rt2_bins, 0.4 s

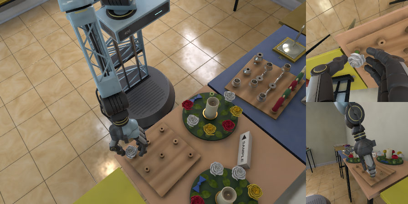R 612 -400 887, 24 -12 -96, 43 90 0, 51, tips 0 -39 176, 30 35 178, 0 36 178, -30 35 178. Camera 999 -500 1825, -45 29 -84, 65 76 -9

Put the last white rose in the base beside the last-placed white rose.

0 128 128 127 128 128 128 198 128 128 127 128 129 128 128 128 128 128 129 128
